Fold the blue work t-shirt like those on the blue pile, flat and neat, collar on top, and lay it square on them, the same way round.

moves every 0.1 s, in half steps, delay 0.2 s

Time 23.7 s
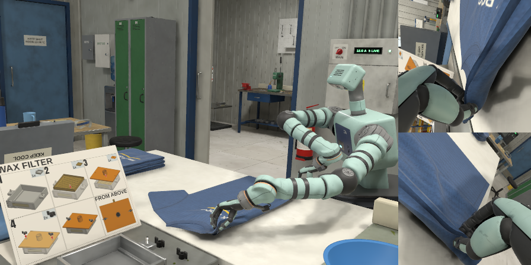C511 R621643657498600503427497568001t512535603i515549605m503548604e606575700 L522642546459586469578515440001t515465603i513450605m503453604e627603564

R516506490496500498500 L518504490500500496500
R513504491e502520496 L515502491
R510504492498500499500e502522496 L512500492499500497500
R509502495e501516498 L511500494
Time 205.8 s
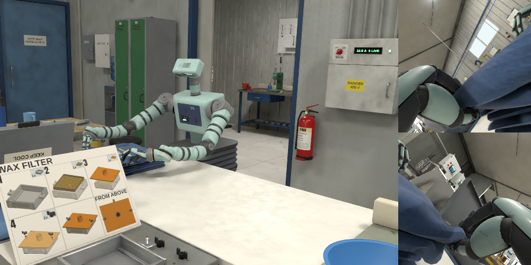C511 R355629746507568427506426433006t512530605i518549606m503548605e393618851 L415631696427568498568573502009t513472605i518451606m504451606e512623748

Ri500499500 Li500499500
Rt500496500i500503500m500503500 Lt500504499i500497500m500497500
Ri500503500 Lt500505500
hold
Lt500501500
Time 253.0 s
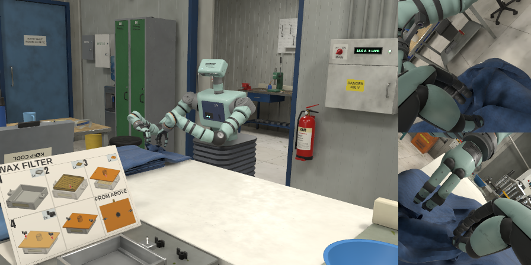C511 R426633816521593469551463423000t514536603i519547605m503549605e435630904 L449635818500600500575500434029t513482605i518440605m503440605e531619799

L533454467503478503500
L538456460503478503500
L543460458503478503500e539498474
L547462456503478503500e540498475
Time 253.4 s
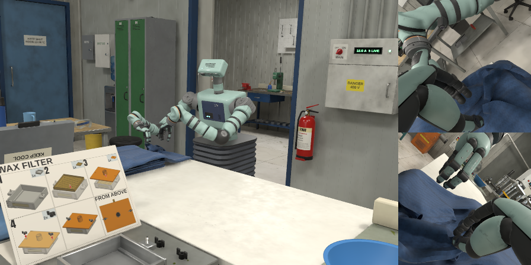C511 R426633816521593469551463423000t514536603i519547605m503549605e435630904 L453625812497600501584503445030t513482605i518440605m503440605e536616794

L545464455503476503500e543494474
L546468457503476503500e544494476
L544470463501478503500
L542474466501478503500
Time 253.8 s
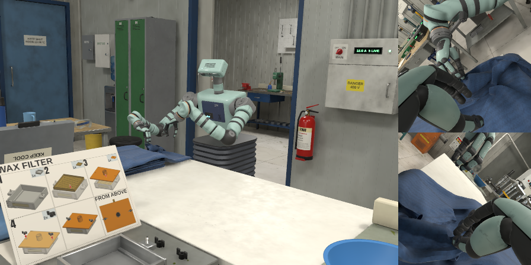C511 R426633816521593469551463423000t514536603i519547605m503549605e435630904 L463617803494600502592506461030t513482605i518440605m503440605e546615787

L541476468500478500500
L540476470499478497500
L539476472500476496500
L538476471502476496500e529484485
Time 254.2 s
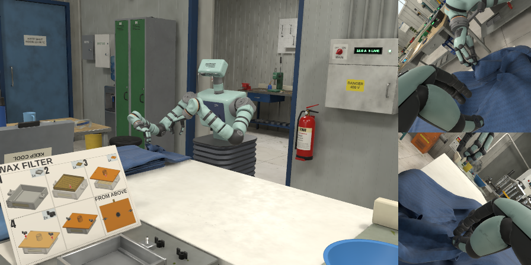C511 R426633816521593469551463423000t514536603i519547605m503549605e435630904 L473611794492600501598508480030t513482605i518440605m503440605e558612781

L537478473502478496500e527484488
L539480474500478496500e532480488
L539480474499476497500e533478486
L537480473499476497500e532480488
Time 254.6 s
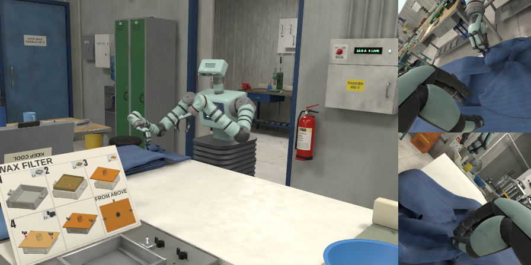C511 R426633816521593469551463423000t514536603i519547605m503549605e435630904 L480607788494600501600506495030t513482605i518440605m503440605e564609779

L537482473500478496500
L537482473502478496500
L536484475501478498500
L535486476499478497500
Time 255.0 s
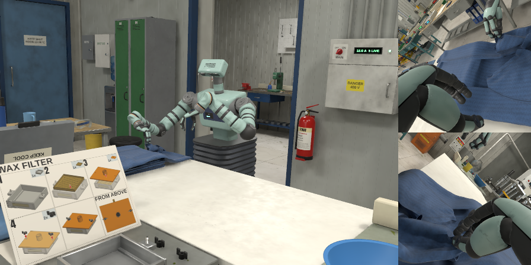C511 R426633816521593469551463423000t514536603i519547605m503549605e435630904 L488603781496600500599503513030t513482605i518440605m503440605e572603776

L532490479499480497500
L526492481499482497500
L522494486501484498500e513494500
L518494489501488498500e509498500
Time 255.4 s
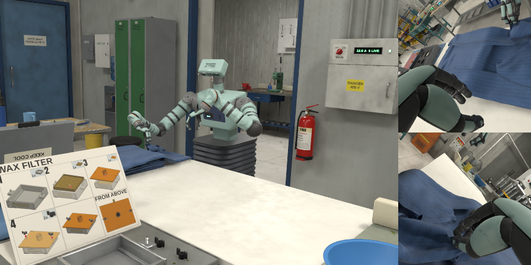C511 R426633816521593469551463423000t514536603i519547605m503549605e435630904 L496601776498600500596502529030t513482605i518440605m503440605e580599774

L515496491499492497500
L511496494499494497500
L507496499500496500500
hold
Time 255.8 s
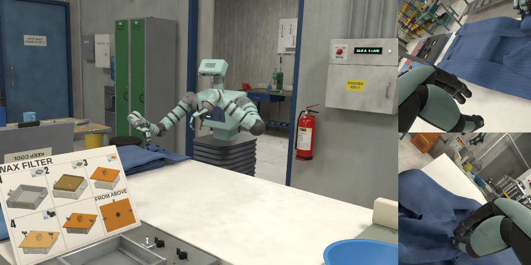C511 R426633816521593469551463423000t514536603i519547605m503549605e435630904 L500601773500600500592500538030t513482605i518440605m503440605e583597774

hold
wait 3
R504492502
R507488499502498501500
R512484499503498503500
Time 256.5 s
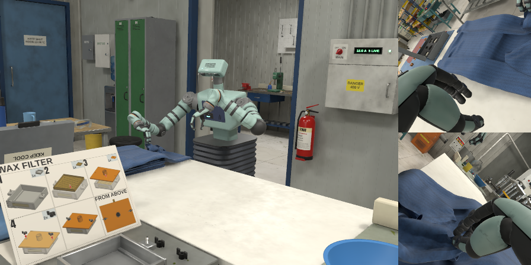C511 R426633816521593469551463423000t514536603i519547605m503549605e435630904 L501601772500600500592500540030t513482605i518440605m503440605e584597774

R514480498503498503500
R518476495505496503500
R521472492505494504500
R524470491506494505500
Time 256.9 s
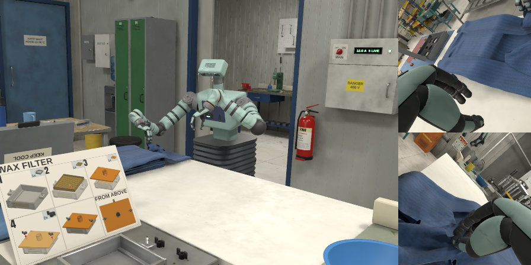C511 R428630815520594471553465423000t514536603i519547605m503549605e434628903 L501601772500600500592500540030t513482605i518440605m503440605e584597774

R526472492506494505500
R528476491506492505500
R529480489506492505500
R529484489506494505500
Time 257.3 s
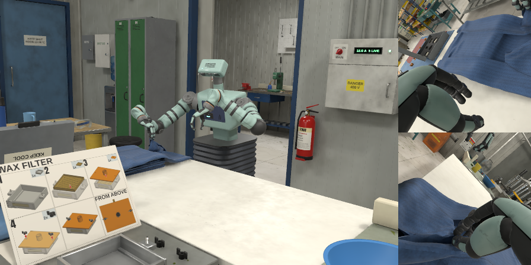C511 R433625813517596477557471423000t514536603i519547605m503549605e432624900 L501601772500600500592500540030t513482605i518440605m503440605e584597774

R531486490506494505500
R531492490506492505500
R533498491506492505500
R533500491505492504500e514496475
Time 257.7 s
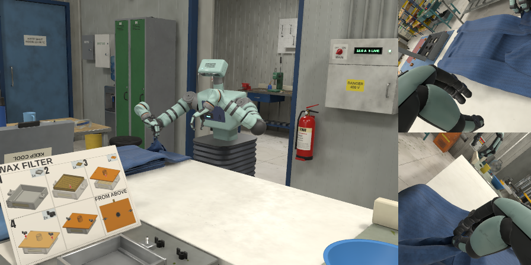C511 R439622811514597483563478425000t514536603i519547605m503548605e431620895 L501601772500600500592500540030t513482605i518440605m503440605e584597774

R535502490505492504500
R535506490505492504500
R535508490505492504500
R534508489505492504500
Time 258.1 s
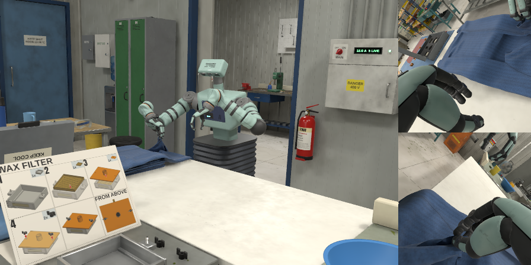C511 R446623808511599488568483428000t514536603i519547605m503548605e433618891 L501600772500600500592500540030t513482605i518440605m503440605e584596774

R534510489504492506500
R531510490504494506500
R528510491503494503500
R528514491504496502500
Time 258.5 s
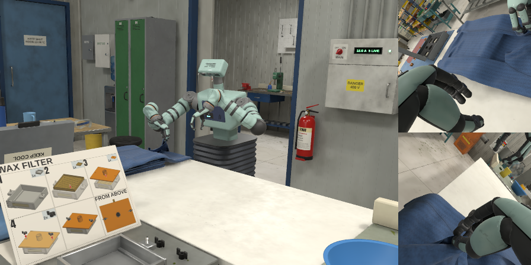C511 R454626805508599492573489432000t514536603i519547605m503548604e435618887 L501601772500600500592500540030t513482605i518440605m503440605e584596774

R525516489
R524520491501500503500
R523522493
R520522494
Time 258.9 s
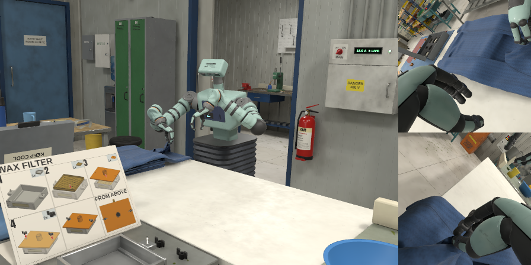C511 R460629802506600495575492434000t514536603i519547605m503548604e438618883 L501601772500600500592500540030t513482605i518440605m503440605e584596774

R516520494499500502500
R513518495501500503500e518512490
R511514496
R507510499
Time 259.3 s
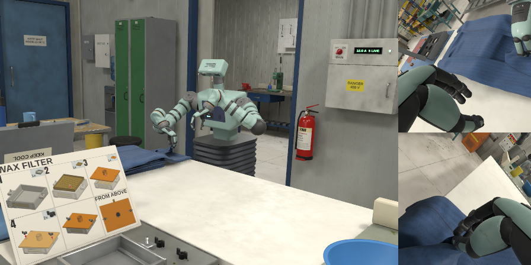C511 R464635800505600496575494434000t514536603i519547605m503548604e442621882 L501601772500600500592500540030t513482605i518440605m503440605e584596774

R506506501
R504502502
hold
hold
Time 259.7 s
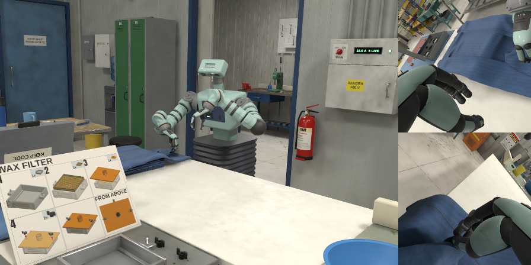C511 R466638799504600496575494434000t514536603i519547605m503548604e444623882 L501601772500600500592500540030t513482605i518440605m503440605e584596774

hold
hold
R498496504
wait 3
R504498500502500501500
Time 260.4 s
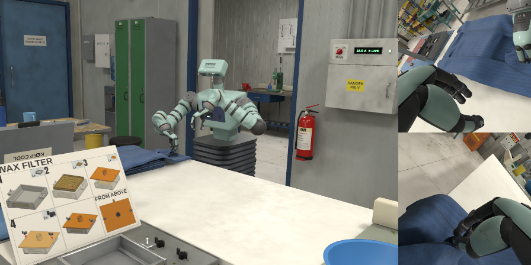C511 R466638799504600496575494434000t514536603i519547605m503548604e444623882 L501601772500600500592500540030t513482605i518440605m503440605e584597774

R508498497
R511498494503500503500
R515500491503502503500
R517502492503502503500
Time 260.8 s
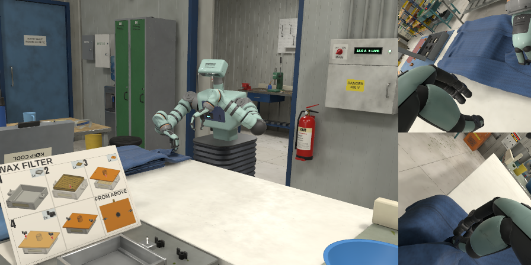C511 R467638798503600498575496434000t514536603i519547605m503548604e445622880 L501601772500600500592500540030t513482605i518440605m503440605e584597774

R516502494503500503500e503488488
R514504493e498486490
R513506495501500503500e499490493
R511508496
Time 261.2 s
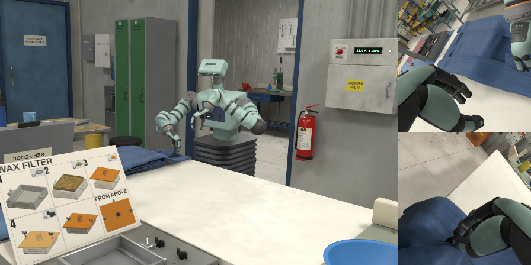C511 R470639796501600500575500434000t514536603i519547605m503548604e445621878 L501600772500600500592500540030t513482605i518440605m503440605e584596774

R510510498
R509510500
R504506500e499496497
R502502501e495492497
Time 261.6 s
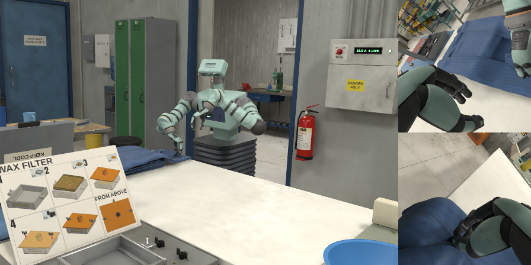C511 R473642795500600500575501434000t514536603i519547605m503548604e446620877 L501601772500600500592500540030t513482605i518440605m503440605e584597774

hold
hold
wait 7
R504494502
R507490499499498497500t500508497i498493497m501497499
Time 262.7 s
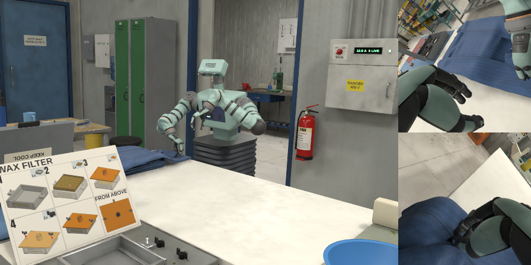C511 R473643795500600500575500434000t514536603i519547605m503548604e445620877 L501601772500600500592500540030t513482605i518440605m503440605e584596774

R508490497t499496500i499502499m501503500
R506490496t499492501i499503500m500503500e497486492
R506490496t499485502i500510501m500509501
R505488498t499491502i500505501m500503501
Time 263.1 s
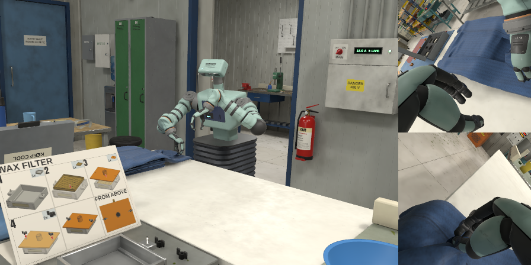C511 R475642794501600500575499434002t513534603i518548604m504550604e446619876 L501601772500600500592500540030t513482605i518440605m503440605e584596774

R504484500t500491500i500508500m500507500
R501478503t500494500i500506500m500506500
R497468505
R495462506
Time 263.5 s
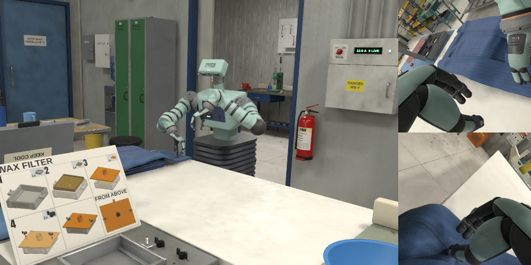C511 R476640793501600500575499434022t512522604i518557605m504557605e445617875 L501601772500600500592500540030t513482605i518440605m503440605e584596774

R491458509500504500500
R487454514498508499500
R479452521496514498500
R470452528496522498500
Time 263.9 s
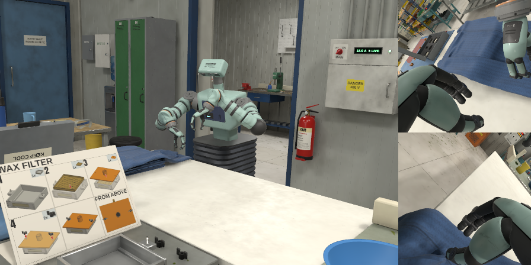C511 R474632794501600500574499433029t512519605i518560605m503561605e443613875 L501601772500600500592500540030t513482605i518440605m503440605e584596774

R459452536497524497500
R452454542497524497500
R449458543497524497500
R447462544497524497500e467498544
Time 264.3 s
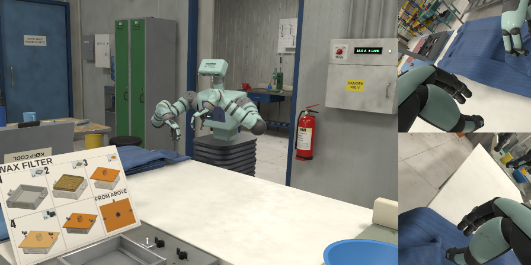C511 R465620801502600496560496420029t512519605i518560605m503561605e433610883 L501601772500600500592500540030t513482605i518440605m503440605e584597774

R447466544497524497500
R452468542496524498500
R457472540498524499500
R462474535501524498500
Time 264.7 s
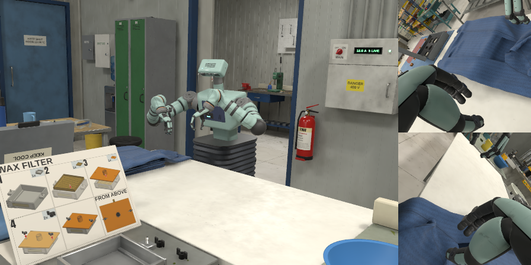C511 R455614809504600493546492412029t512519605i518560605m503561605e427609891 L501601772500600500592500540030t513482605i518440605m503440605e584597774

R465474532503524499500
R465476532503524499500
R467476533503526499500e483484527
R468476531504526502500e485482524
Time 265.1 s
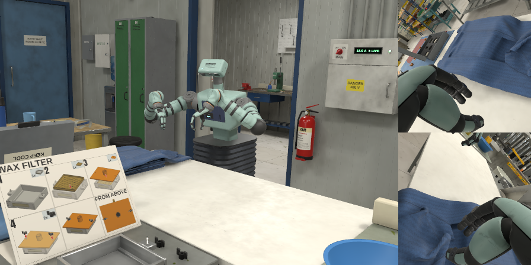C511 R447609816503600493529492405029t512519605i518560605m503561605e421606900 L501601772500600500592500540030t513482605i518440605m503440605e584597774

R468478531504524502500
R470478532504524500500
R470478532503524499500
R472480531502524501500
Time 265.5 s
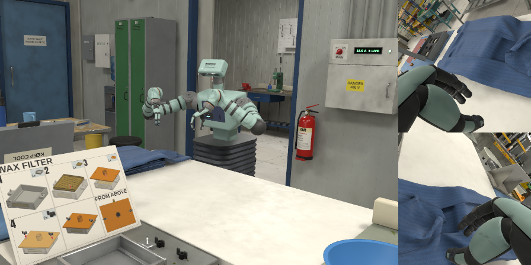C511 R439604823502600495510495401029t512519605i518560605m503561605e417601907 L501600772500600500592500540030t513482605i518440605m503440605e584597774

R473482530504524500500
R473484530504524500500
R475486530502524501500
R478488529502524501500e494484522
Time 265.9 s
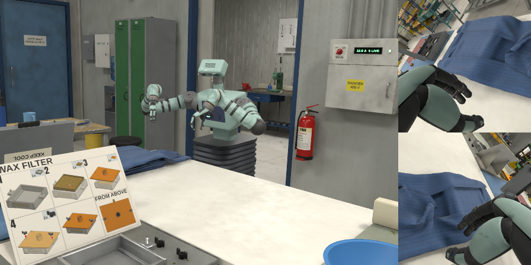C511 R433601830501600497491497400029t512519605i518560605m503561605e414595913 L501600772500600500592500540030t513482605i518440605m503440605e584597774

R480490524504522500500e496486514
R484492521504520500500
R487494518502516501500
R491496516502512501500
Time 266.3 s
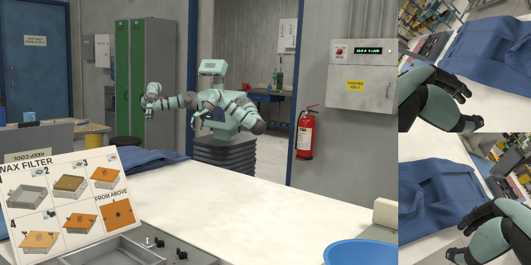C511 R428599835501600499474499404029t512519605i518560605m503561605e412591919 L501600772500600500592500540030t513482605i518440605m503440605e584597774

R494496513502510501500
R496496509500508500500
R497496505
hold
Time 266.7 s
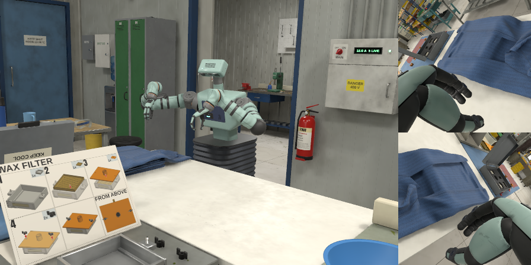C511 R425598838500600500465500406029t512519605i518560605m503561605e411588922 L501600772500600500592500540030t513482605i518440605m503440605e584597774

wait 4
R504498502
hold
hold
hold
B503500500
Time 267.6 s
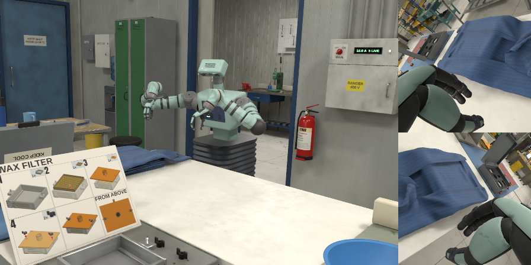C511 R425598838500600500464500407029t512519605i518560605m503561605e411588923 L501600772500600500592500540030t513482605i518440605m503440605e584597774

B512500500
B524500500
B536500500
B545500500
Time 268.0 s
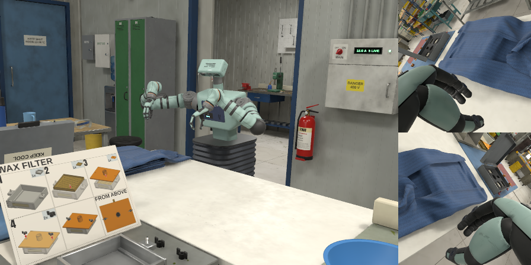C511 R424598837500600499464499407029t512519605i518560605m503561605e410588921 L499600771499600499592501540030t513482605i518440605m503440605e582597773

B552500500
R502496501 B555500500
B555500500
B551500500
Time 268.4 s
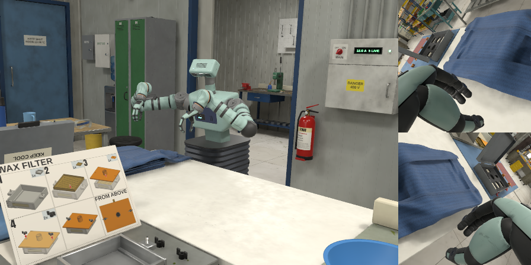C511 R409599820501600500464500407029t512519605i518560605m503561605e397588907 L484601754500600500592500540030t513482605i518440605m503440605e569597759

B546500500
B537500500
B526500500
B513500500
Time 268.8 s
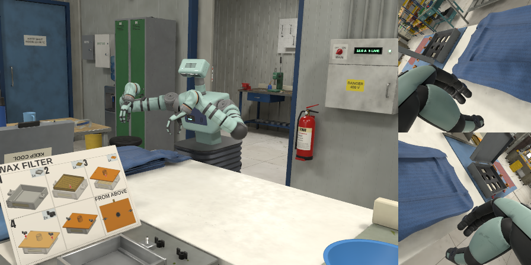C511 R394599804501600500464500407029t512519605i518560605m503561605e382588890 L470601738500600500592500540030t513482605i518440605m503440605e555596742

hold
hold
hold
hold
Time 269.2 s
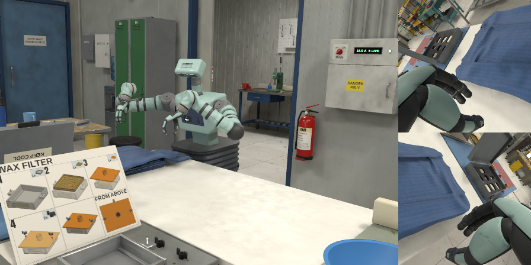C511 R392598801500600500464500407029t512519605i518560605m503561605e377587885 L467600734500600500592500540030t513482605i518440605m503440605e550596736

hold
hold
hold
hold
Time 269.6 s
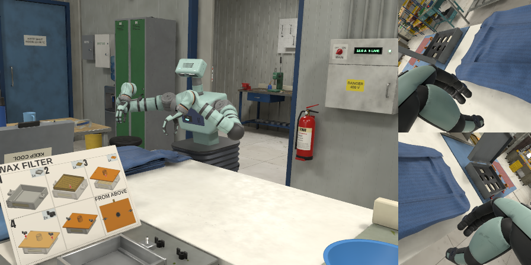C511 R391599800501600500464500407029t512519605i518560605m503561605e377588885 L467601734500600500592500540030t513482605i518440605m503440605e550597736

hold
R500498500
R496500494t500494500i500505500m500505500 L493498497t500505500i500495500m500495500
R492500488499498502500 L485498493500502500500
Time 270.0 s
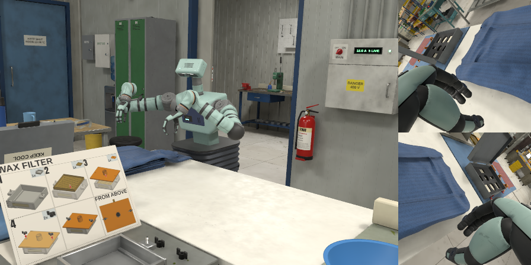C511 R391598800500600500464500407029t512519605i518560605m503561605e377588885 L467600734500600500592500540030t513482605i518440605m503440605e550597736

R487500481499496502500 L481498489497502501500
R482502476499494502500 L474500484497502501500
R479506468498494504500 L467502480497504501500
R476508462498494504500 L460504477496504500500
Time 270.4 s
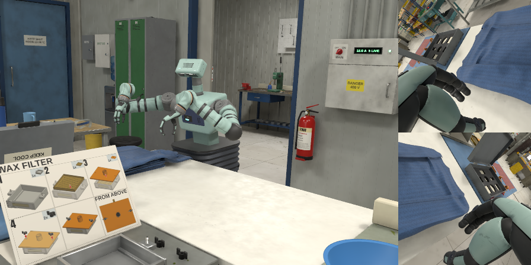C511 R389599797500600500466500406039t512513605i518565605m503565605e378589883 L463601732500600499592501539039t513486605i518435605m503435605e547597736

R476510456498492504500 L454508475496504500500e449520505
R475512453498490504500 L453510474497506503500e447522509
R475514453497492505500 L454512475497506503500e451520511
R476514456497492505500 L456510475495504502500
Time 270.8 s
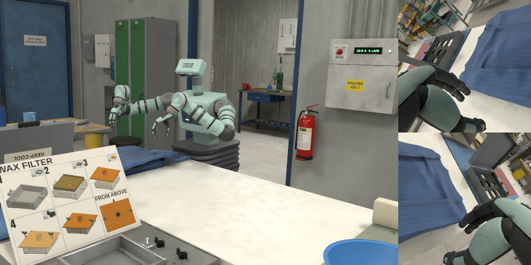C511 R383602788498600499472498404040t512513605i518565605m503566605e379593876 L454603726500600497593501536039t512486605i518435605m503435605e538599737

R479516455497490505500 L456514475495504502500
R479518455496490505500 L455516477495506502500
R481520456496492505500 L455516477495506502500
R481520456497492505500 L458516476495504502500
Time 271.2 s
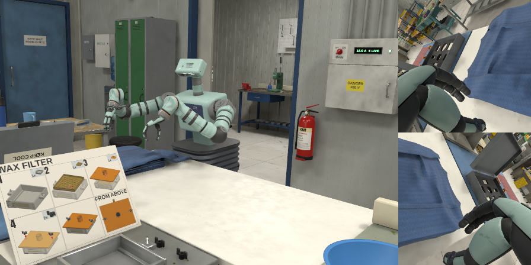C511 R378606777495600498479497402040t512513605i518565605m503566605e382596867 L443606720499600495595503532039t512487605i518435605m503435605e528602738

R482520457497492505500 L458518476495504502500
R483520455498492504500 L457520478495506502500
R485522451498492504500 L455522477495508502500
R487524448497492505500 L454524476495508502500
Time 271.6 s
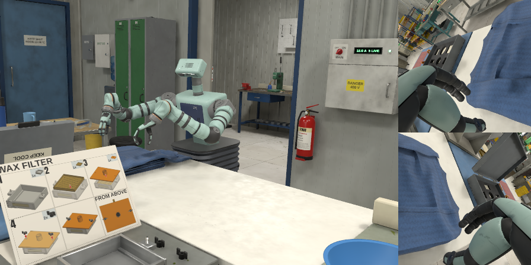C511 R373611767492600496485495401040t512513605i518565605m503566605e385598859 L433611715498600492596504528039t513487605i518435605m503435605e520603741

R489526447497492505500 L454528476495508502500
R492530450497494505500 L455532477493508501500
R494532455497494507500 L460534482493508501500
R495534463497492505500 L467536485495506502500
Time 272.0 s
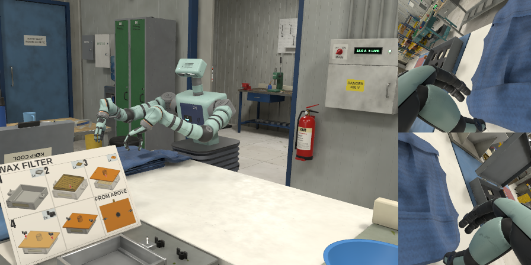C511 R370618755490599495492494401040t512513605i518565605m503566605e390598849 L423618709497599489598505521039t513487605i518435605m503435605e511602744

R496534474497494505500 L478536490495506502500
R498534486498496504500 L487536494496506500500
R498532495 L495532497
R500530500499498502500 L500530500499500502500
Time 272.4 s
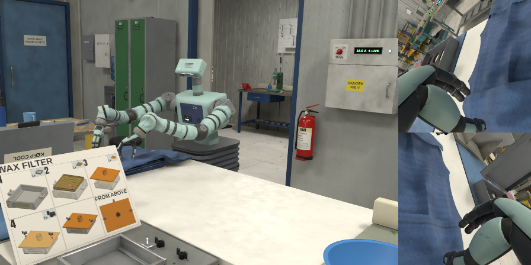C511 R368626747486599494497493400040t512513605i518565605m503566605e396597842 L416626706496599486599506516039t513487605i518435605m503435605e504601747

R501522503 L502524501
R503516503 L503516503
R503508503 L503506503
Rt501500500
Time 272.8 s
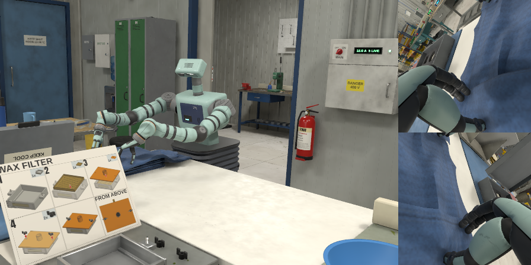C511 R368632746486599493498493400040t512513605i518565605m503566605e397600841 L415633705495599485599507515039t513487605i518435605m503435605e503603748

hold
hold
Rt502499501 Lm501500500
R499504502500500500500t503500501 L502502501499500497500i501501500
R500504500506502501500 L500500500500500491500
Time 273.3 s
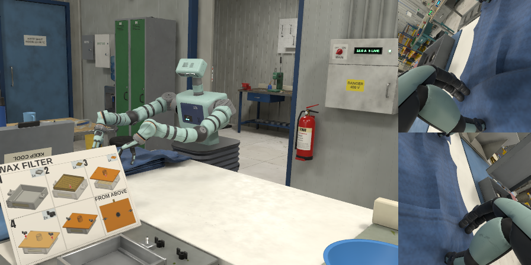C511 R368633746486599494498493400039t511514604i518566605m503566605e398600840 L415633705495599485599507515040t513487605i517434605m503434605e503604749

R500506500514502502500 L499500502499500482500m500501500
R502506501518500504500 L499502502498500479500
R502506501516500503500 L499502502498500479500
R502506501510500502500t501502500i500497500m500497500 L501504503500500485500t500497500i501503500m500502500
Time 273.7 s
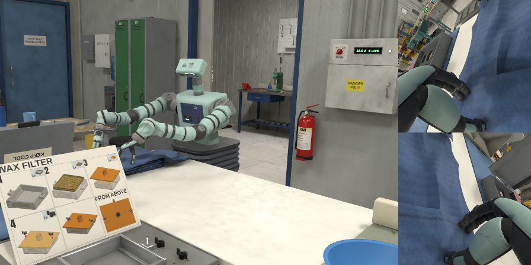C511 R368633746485599499497499400039t512514605i518566605m503566605e399597838 L415633705500599485599502515040t513487605i518434605m504435605e500601749

Rt500506499i500497500m500498500 Lt500493499i500504500
Rt500513497i500493499m500496499 Lt501487498i500508499m500504499
R500508504t501516497i500490499m500495499 L504506502t500498500i500501500m500501500
Rt501514497i500489499m500495499 Lt500495500i500505500m500503500
